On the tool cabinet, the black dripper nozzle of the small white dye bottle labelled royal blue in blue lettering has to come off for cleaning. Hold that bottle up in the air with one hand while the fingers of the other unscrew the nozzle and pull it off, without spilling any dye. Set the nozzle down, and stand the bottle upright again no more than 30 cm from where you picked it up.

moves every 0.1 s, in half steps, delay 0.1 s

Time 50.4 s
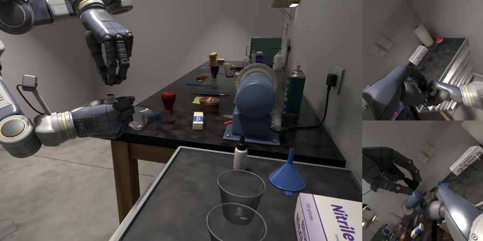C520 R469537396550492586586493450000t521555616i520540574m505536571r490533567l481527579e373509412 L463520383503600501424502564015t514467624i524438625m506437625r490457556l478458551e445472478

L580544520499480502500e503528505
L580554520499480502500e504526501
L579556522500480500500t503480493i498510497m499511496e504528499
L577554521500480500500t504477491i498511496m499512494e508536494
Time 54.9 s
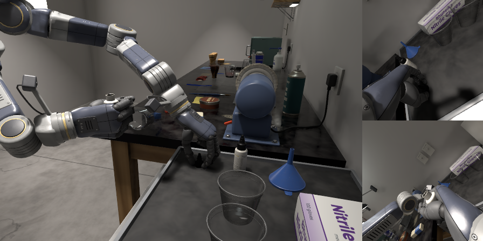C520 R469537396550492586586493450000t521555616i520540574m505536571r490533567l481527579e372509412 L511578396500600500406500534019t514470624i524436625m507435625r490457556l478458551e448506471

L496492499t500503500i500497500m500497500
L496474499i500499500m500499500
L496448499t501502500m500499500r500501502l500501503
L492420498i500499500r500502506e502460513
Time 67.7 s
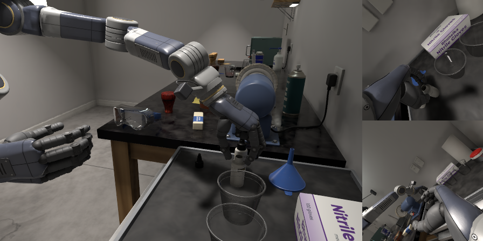C520 R448540359550492586586493450062t515509625i521585625m504585625r488586622l472588609e378530399 L531562376507600502409506541037t515479624i524427625m506427626r490458560l478460554e455500447

L491442503
L481428507r500501505
L459428517r500500502e500460542
L438438527r500500502l500501501e495462559
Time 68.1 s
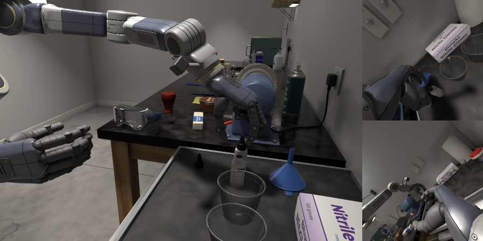C520 R448540359550492586586493450062t515509625i521585625m504585625r488586622l472588609e378530399 L527548378508600502409506541040t515481624i524426625m506426626r490460565l479460559e455492454

L423452533e491466566
L419462534
L421470535
L428472531
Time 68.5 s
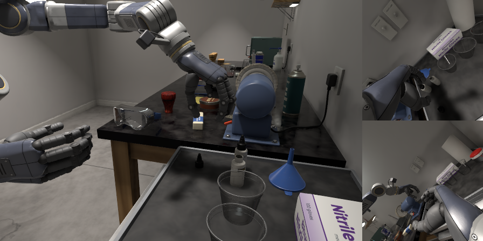C520 R448540359550492586586493450062t515509625i521585625m504585625r488586622l472588609e378530399 L512539385508600502409507541040t515481624i524426625m506426626r490460566l479461559e452487465

L443480523e485482537
L461486513
L479492506
hold
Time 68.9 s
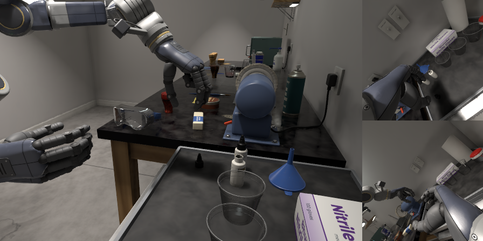C520 R448540359550492586586493450062t515509625i521585625m504585625r488586622l472588609e378531399 L502535390508600502409506541040t515481624i524426625m506426626r490460566l479461559e449484475

hold
hold
hold
L497500497
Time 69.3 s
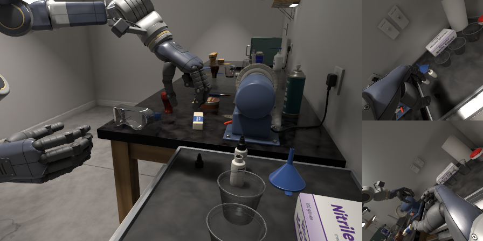C520 R448540359550492586586493450062t515509625i521585625m504585625r488586622l472588609e378531399 L502536390507600502409506541040t515481624i524426625m506426626r490460566l479461559e449484475

hold
hold
hold
hold
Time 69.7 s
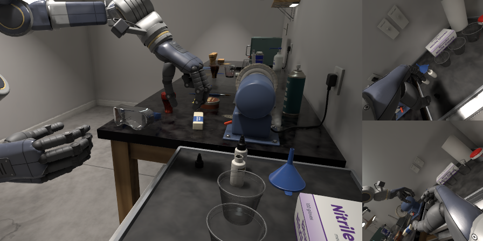C520 R448540359550492586586493450062t515509625i521585625m504585625r488586622l472588609e378531399 L502536389507600502409506541040t515481624i524426625m506426626r490460566l479461559e449484475

hold
hold
hold
hold
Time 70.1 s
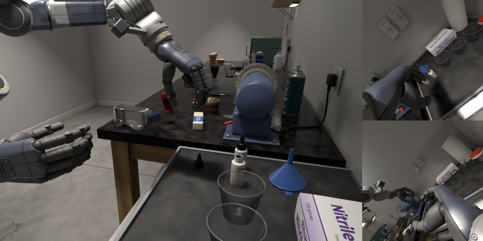C520 R448540359550492586586493450062t515509625i521585625m504585625r488586622l472588609e378531399 L502536389507600502409506541040t515481624i524426625m506426626r490460566l479461559e449484475

done
